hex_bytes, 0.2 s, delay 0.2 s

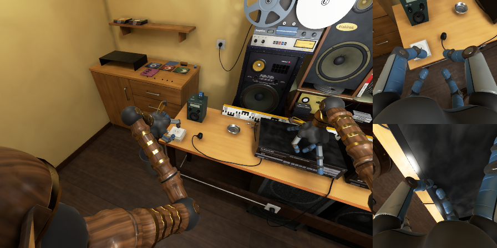R 609 692 579, 0 100 0, 100 0 3, 18, tips 0 -19 179, 146 0 158, 0 19 179, -146 0 158. L -83 617 668, 48 71 52, 86 -50 -11, 62, tips 0 41 179, 40 0 178, 0 -40 179, -41 0 179. Camera 814, 0 66 75, 100 0 0

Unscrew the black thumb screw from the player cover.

8037FD81D7F1807CD4E8A800800800800800800800800800800800800800800800800800800AEC800800800800800800800800800800800800
